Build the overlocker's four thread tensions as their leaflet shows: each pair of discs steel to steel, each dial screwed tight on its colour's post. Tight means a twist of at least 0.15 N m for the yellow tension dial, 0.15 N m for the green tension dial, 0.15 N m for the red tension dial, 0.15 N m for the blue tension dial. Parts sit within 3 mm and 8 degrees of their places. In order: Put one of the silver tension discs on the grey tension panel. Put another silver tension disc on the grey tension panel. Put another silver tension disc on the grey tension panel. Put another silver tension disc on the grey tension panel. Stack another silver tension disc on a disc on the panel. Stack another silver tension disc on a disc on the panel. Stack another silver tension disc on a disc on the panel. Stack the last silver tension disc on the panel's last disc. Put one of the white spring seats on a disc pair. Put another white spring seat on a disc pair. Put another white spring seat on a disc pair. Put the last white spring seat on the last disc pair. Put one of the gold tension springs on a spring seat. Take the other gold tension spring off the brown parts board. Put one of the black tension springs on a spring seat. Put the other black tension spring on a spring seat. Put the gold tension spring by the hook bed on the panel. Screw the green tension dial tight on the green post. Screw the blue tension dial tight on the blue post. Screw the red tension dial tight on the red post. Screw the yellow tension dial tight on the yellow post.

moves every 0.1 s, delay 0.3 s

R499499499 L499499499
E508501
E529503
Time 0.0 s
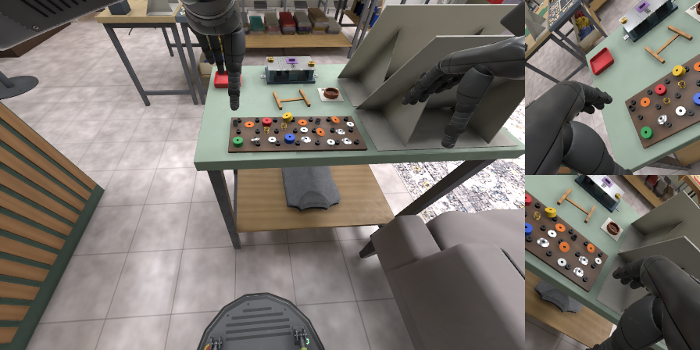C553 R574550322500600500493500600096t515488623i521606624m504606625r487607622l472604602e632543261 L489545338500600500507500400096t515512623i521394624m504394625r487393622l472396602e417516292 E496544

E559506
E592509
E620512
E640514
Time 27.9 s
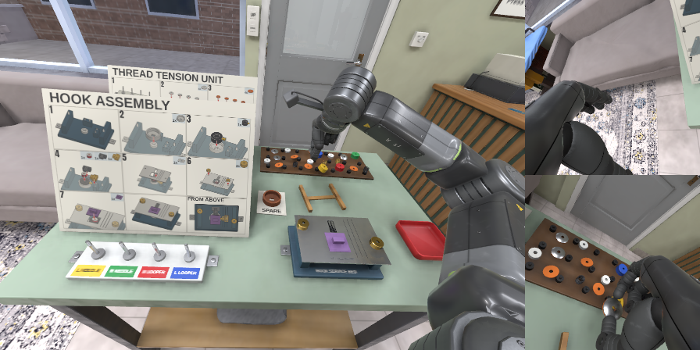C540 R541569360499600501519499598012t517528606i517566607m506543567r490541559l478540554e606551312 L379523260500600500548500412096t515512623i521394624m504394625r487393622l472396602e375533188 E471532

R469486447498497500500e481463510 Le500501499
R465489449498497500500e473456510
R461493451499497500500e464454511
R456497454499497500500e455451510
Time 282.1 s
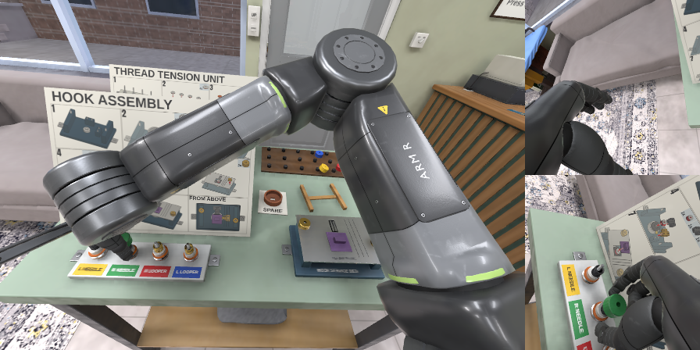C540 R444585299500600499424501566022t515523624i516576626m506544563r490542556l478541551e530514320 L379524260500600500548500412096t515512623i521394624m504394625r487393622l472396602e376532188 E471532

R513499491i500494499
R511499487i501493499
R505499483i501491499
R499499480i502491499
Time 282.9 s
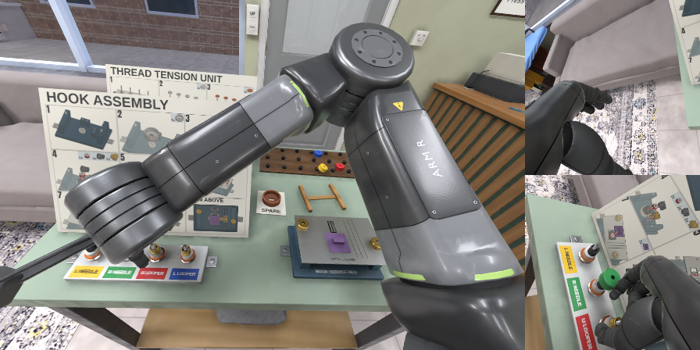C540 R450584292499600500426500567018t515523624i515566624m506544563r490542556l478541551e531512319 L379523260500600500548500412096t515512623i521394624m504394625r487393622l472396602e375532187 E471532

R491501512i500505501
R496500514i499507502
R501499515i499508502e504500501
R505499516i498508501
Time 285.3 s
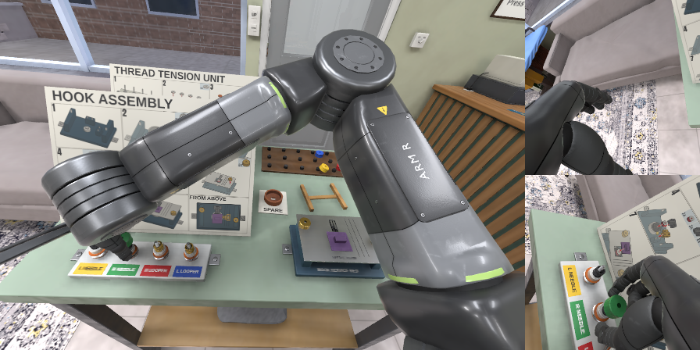C540 R444585298500600499424500565022t515523624i516576626m506544563r490542556l478541551e531515320 L379523260500600500548500412096t515512623i521394624m504394625r487393622l472396602e376532188 E471532

Ri499496500
Ri500495499
R505499501i501494499
R510499503
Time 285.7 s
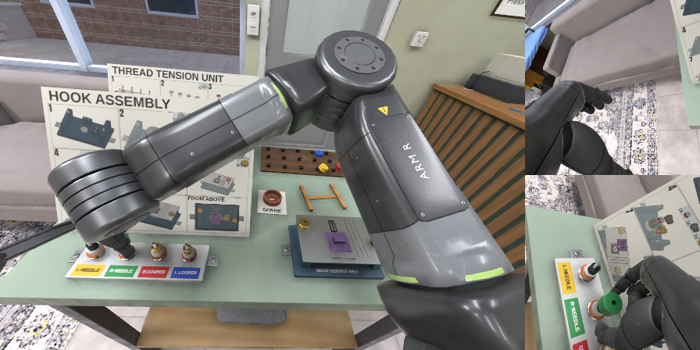C540 R444585299500600499425500566022t515523624i514576626m506544563r490542556l478541551e530515320 L379523260500600500548500412096t515512623i521394624m504394625r487393622l472396602e376532188 E471532

R514499502i501493499
R516499499i501492499e510495500
R515499494i502491499
R513499488i502490499
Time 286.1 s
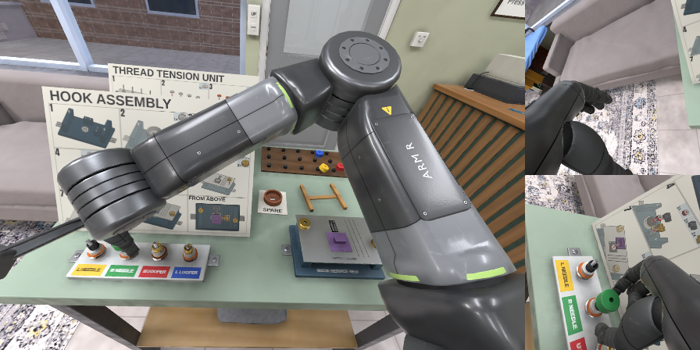C540 R447585300500600499425500566022t515523624i514576626m506544563r490542556l478541551e534515321 L379523260500600500548500412096t515512623i521394624m504394625r487393622l472396602e376532188 E471532

R508499484
R502499480i502492499
R494500481i502496499
R487501487i501501500
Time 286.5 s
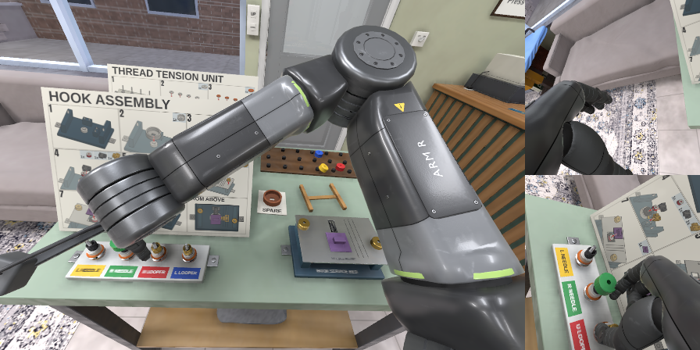C540 R451585297500600500425500567019t515523624i514569625m506544563r490542556l478541551e535513320 L379523260500600500548500412096t515512623i521394624m504394625r487393622l472396602e375532187 E471532

R485501496i501504501
R486500503i500507501
R489500509i499508502
R492500513i499510502
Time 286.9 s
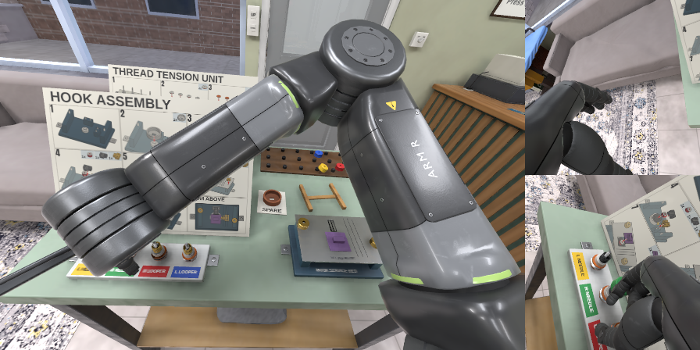C540 R447585292500600500425500566016t515523624i517562624m506544563r490542556l478541551e529513319 L379523260500600500548500412096t515512623i521394624m504394625r487393622l472396602e376532188 E471532

R497500514i498509502
R502500516i498509501
R509500516i498508500
R514500512i498503500
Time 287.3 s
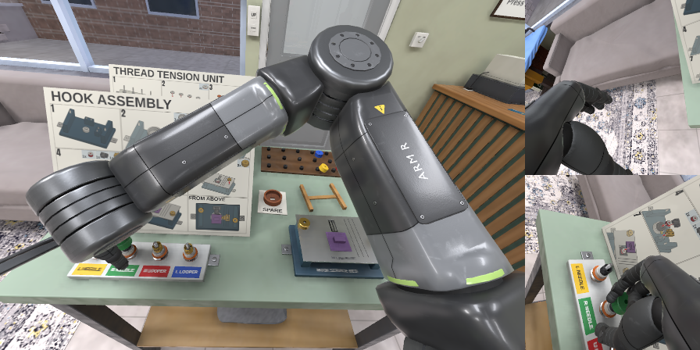C540 R443585295500600499424500565018t515523624i517568625m506544563r490542556l478541551e528514319 L379523260500600500548500412096t515512623i521394624m504394625r487393622l472396602e376532188 E471532

R515499505i498499500
R515499499i499496500
R513499494i499495499
R512499489i500493499
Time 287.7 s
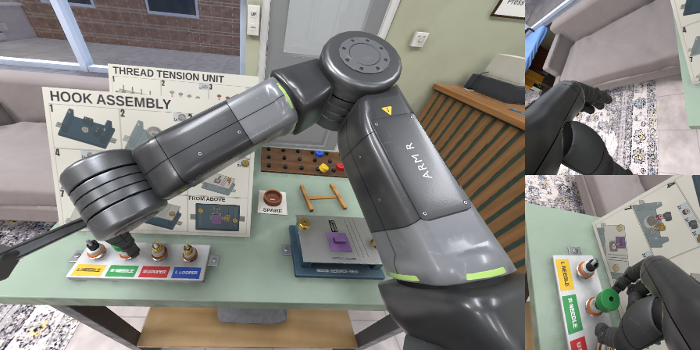C540 R447585300500600499425500566023t515523624i515578626m506544563r490542556l478541551e533515321 L379523260500600500548500412096t515512623i521394624m504394625r487393622l472396602e376532188 E471532

R508499485i501492499
R503499482i502491499
R495499481i502490499e485494492
R485499482i502492499
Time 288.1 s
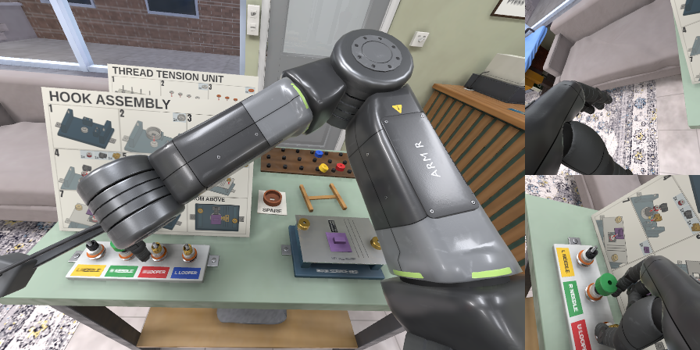C540 R451585297500600500426500567023t515523624i513577625m506544563r490542556l478541551e535514320 L379523260500600500548500412096t515512623i521394624m504394625r487393622l472396602e376532187 E471532

R482501492
R484502502i501502501
R488501510i500504501
R493500513i499506502
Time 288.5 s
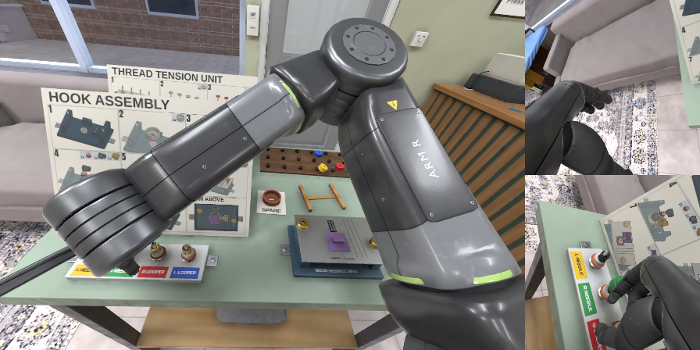C540 R448585292500600500425500566017t515523624i515565624m506544563r490542556l478541551e531512319 L379523260500600500548500412096t515512623i521394624m504394625r487393622l472396602e375532188 E471532

R497500515i499508502
R500499518i498509502
R502499518i498510501
R501498515i498507500
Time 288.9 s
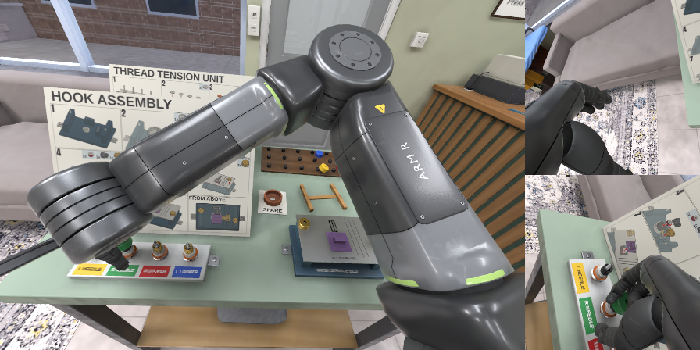C540 R443585295500600499424501565017t515523624i517565625m506544563r490542556l478541551e528514319 L379523260500600500548500412096t515512623i521394624m504394625r487393622l472396602e376532188 E471532

R499496506i498502500
Rt500499500i499499500m500499504r500499502l500500502
R499498498m500500506r500499506l501499503
Rt500498500m500501507r500499505l501498504
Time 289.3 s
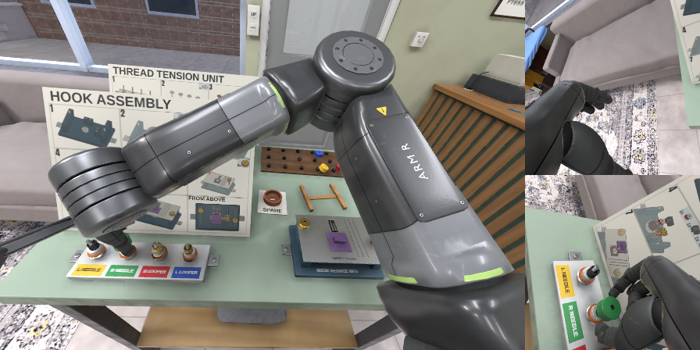C540 R443585300500600499425501566022t515523624i515575626m506544563r490542556l478541551e530515320 L379523260500600500548500412096t515512623i521394624m504394625r487393622l472396602e376532188 E471532

Rm500500506l501499505
Rt500504501i501493500m500499506r500500505l501499505
Rt500504501l500500504
Rt500504500i501493499
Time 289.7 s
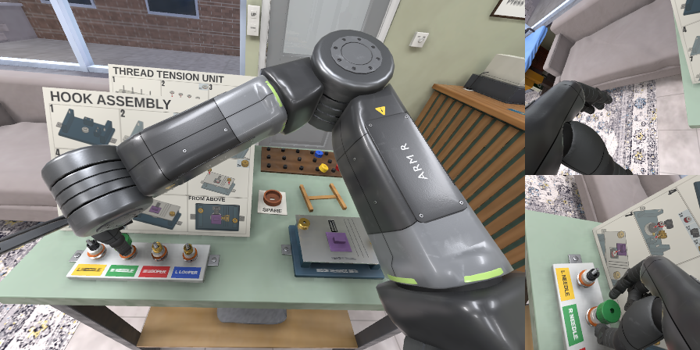C540 R442584300500600499425500566022t515522624i514574626m507544569r491540561l479539555e529515320 L379523260500600500548500412096t515512623i521394624m504394625r487393622l472396602e376532188 E471532

Rt500505500i500493500
Rt500506500i500496500
Rt500501500i500499500
Rt501511497i502489496m500500498r500500499l500500499
Rt502521493i503478492m500500497r500500497l501500497
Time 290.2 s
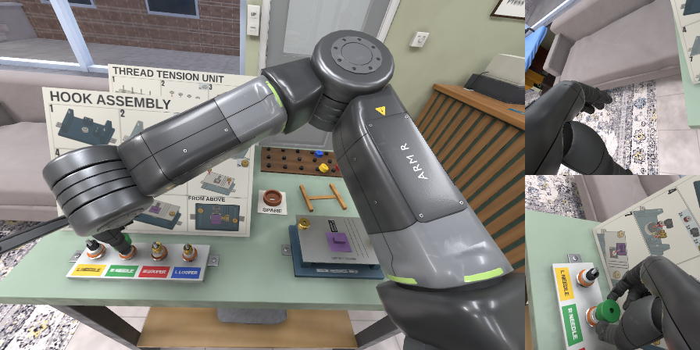C540 R442584300500600499425500566014t515526625i515566626m507543574r491540566l478539560e529515320 L379523260500600500548500412096t515512623i521394624m504394625r487393622l472396602e376532188 E471532

Rt503528489i505472488
Ri504473489m500500497r499500497
R501498500500510500500t503528490i505472489m500500497r499500497l501501497
R501498500500528500500m500500497
R501498500500541500500m500500497r500500497
R501499499501546500500m500500497r500501497l500500498e462491475
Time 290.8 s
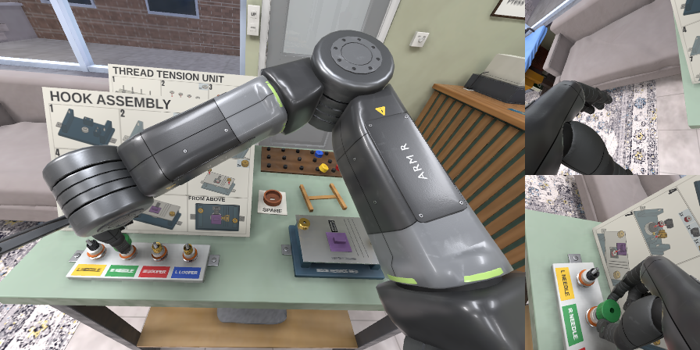C540 R442584300500600499425500566011t515528624i515565625m507543571r490540563l479539557e529515320 L379523260500600500548500412096t515512623i521394624m504394625r487393622l472396602e376532188 E471532

R501499500501547500500t508528490m500500497l500500498e462502479
R502498500500546500500e464525492
R502498500500546500500t511521494i500480493m500500497r500501498l500501498e467537498
R502499500500545499500t512523493i500478492m500501498
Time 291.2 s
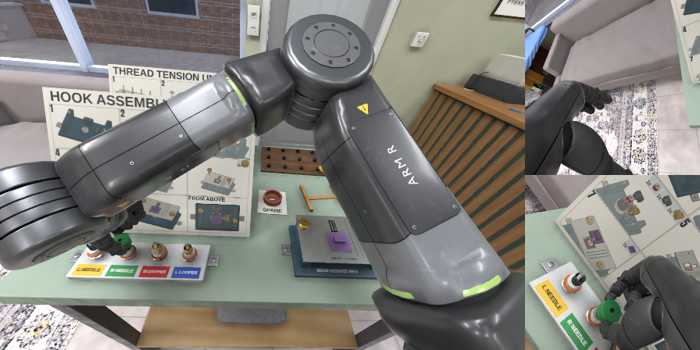C540 R442584300499600500476500597010t510528624i519564625m507543567r490541559l479540554e514512310 L379523260500600500548500412096t515512623i521394624m504394625r487393622l472396602e376532188 E471532

R502499499500546499500t512526491i500476490m500501498
R502499498500546500500t513529489i502473488m500501499r500501499l500501499
R503498498500536500500i503473489m500501499e483506487
R503498497499517500500t513529489i505474489
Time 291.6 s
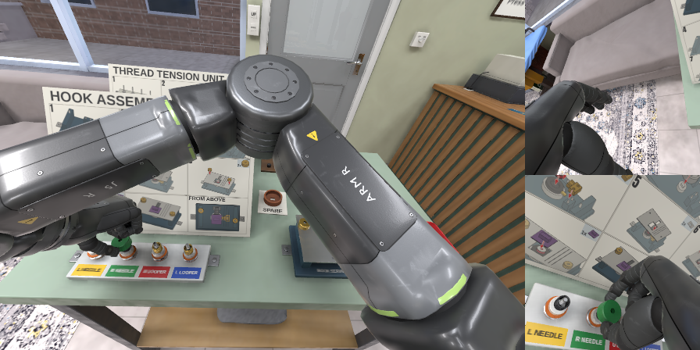C540 R442584300500600500542500591011t510528624i518564625m507544564r490542557l478541551e501523307 L379523260500600500548500412096t515512623i521394624m504394625r487393622l472396602e376532188 E471532

Rt514529489i505474490
hold
Ri500472488
Ri495471486
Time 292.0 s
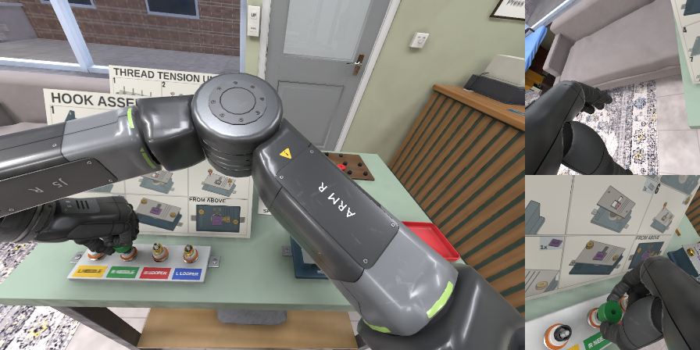C540 R442585300500600500575500567011t511528624i517564625m507545563r490543556l478542551e497526304 L379524260500600500548500412096t515512623i521394624m504394625r487393622l472396602e376532187 E471532

Rt507521493i495472487
Rt504507499i500492498
R502496498t503500500i506500500
R502491498t504500500i507501501e499492495
